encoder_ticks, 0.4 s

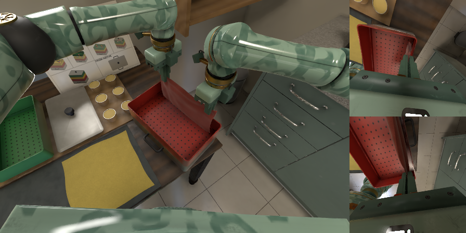R joints 84 29 -82 110 120 -118 72, 426 -93 959, -1 -1 -100, 73 -69 0, 2. L joints 95 11 -93 67 122 -104 136, 559 51 961, -1 0 -100, 73 -68 -1, 3. Torso joints 328. Base. Head 2 57. Camera 140 2 1351, 55 2 -84, 4 -100 0
3005,2381,1116,3299,3410,707,2872,2,3124,2174,990,2812,3436,861,3597,3,328,0,0,2048,2071,2695

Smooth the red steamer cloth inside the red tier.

2984,2378,1112,3297,3381,719,2866,1,3109,2178,988,2818,3415,878,3591,0,328,0,0,2048,2072,2695
